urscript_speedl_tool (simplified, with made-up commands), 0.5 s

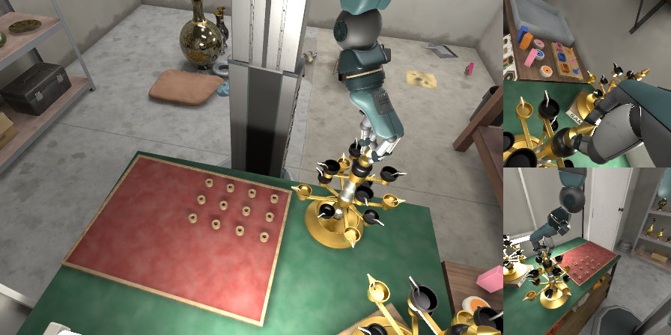R 250 417 388, 1 100 -2, 44 -2 -90, 2, tips 18 35 123, 16 59 125, 7 45 63. Base. Camera 700, 3 77 64, 100 -3 0

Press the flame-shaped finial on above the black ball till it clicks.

speedl(in_tool([0.002, 0.001, -0.033, 0.00, 0.00, 0.00]), a=5)
rq_move(255)
set_thumb([0.000, 0.000, 0.000])
set_index([0.000, 0.000, 0.000])
set_middle([0.000, 0.000, 0.000])
set_base([0.000, 0.000, 0.000])
